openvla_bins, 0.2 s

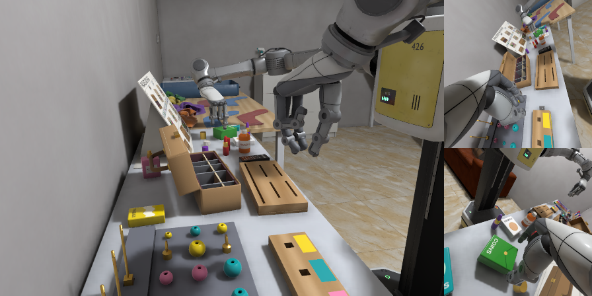R -12 -97 1244, 4 95 31, 52 24 -82, 48, tips 11 7 134, 16 95 136, 6 47 80, -11 44 71. L 132 -5 489, 3 95 30, 62 22 -75, 12, tips 16 -37 134, 26 -64 135, 7 -65 136, -11 -43 71. Base. Camera 354, -3 -95 -31

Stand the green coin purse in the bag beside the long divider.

128 143 132 130 130 129 118 128 128 128 128 128 128 128 128 128 128 128 128 128 128 128 128 128 128 29 128 128 128 128 128 128 128 128 128 128 128 128 128 128 128
